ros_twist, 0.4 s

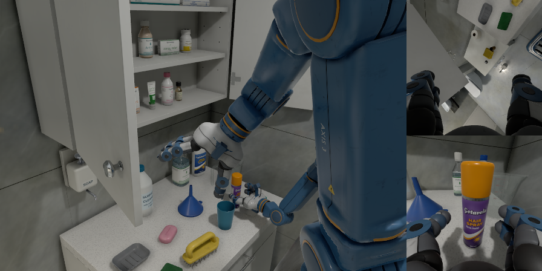R 552 -434 958, 98 -21 -7, -21 -98 0, 72, tips 0 -48 116, 15 46 118, -15 46 118. L 354 124 1389, 50 31 -81, -69 -42 -59, 115, tips 0 72 116, 15 -71 117, -15 -71 117. Camera 6 542 1704, 57 -72 -40, -78 -63 3

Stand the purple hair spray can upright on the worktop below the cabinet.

right_twist: {linear: {x: -0.139, y: 0.029, z: 0.113}, angular: {x: 0.00, y: 0.00, z: 0.00}}
right_gripper: {position: 0.078}
right_thumb: {thumb_x: 0.000, thumb_y: 0.000, thumb_z: 0.000}
right_index: {index_x: 0.000, index_y: 0.000, index_z: 0.000}
right_middle: {middle_x: 0.000, middle_y: 0.000, middle_z: 0.000}
left_twist: {linear: {x: 0.000, y: 0.000, z: 0.000}, angular: {x: 0.00, y: 0.00, z: 0.00}}
left_gripper: {position: 0.115}
left_thumb: {thumb_x: 0.000, thumb_y: 0.000, thumb_z: 0.000}
left_index: {index_x: 0.000, index_y: 0.000, index_z: 0.000}
left_middle: {middle_x: 0.000, middle_y: 0.000, middle_z: 0.000}
